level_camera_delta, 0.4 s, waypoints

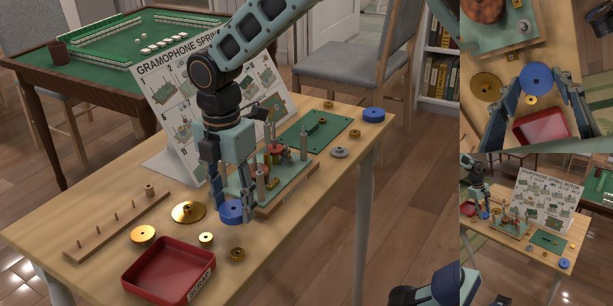R -46 548 692, 1 100 1, 79 0 -61, 57. Camera 611, -5 53 85, 100 10 0

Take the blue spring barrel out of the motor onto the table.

R500537499500500501492
